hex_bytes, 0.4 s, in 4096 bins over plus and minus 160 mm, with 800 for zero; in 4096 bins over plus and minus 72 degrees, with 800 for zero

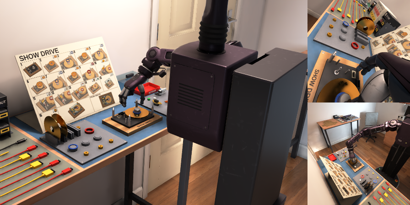R -43 672 1464, 1 100 -7, -91 -2 -42, 62, tips 13 3 105, 20 78 105, 5 78 105, -8 34 56, -18 33 50. Base. Camera 754, 2 41 91, 100 -6 0

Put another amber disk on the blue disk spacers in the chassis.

926C1D7397F1747745AC18048DB8027FF72F8037FF733801800800800800800800800800800
